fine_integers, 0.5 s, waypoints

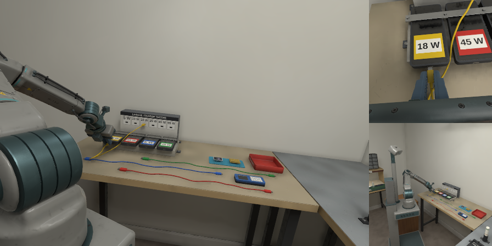R 538 330 53, 61 21 -76, 32 -95 0, 11. Base. Camera -110 -335 401, 89 38 -25, 41 -91 9
53787,32995,5327,-28079,-4555,-10324,1130,0,0,0

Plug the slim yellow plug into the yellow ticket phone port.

55016,33442,5329,-28080,-4553,-10320,0,11,0,0
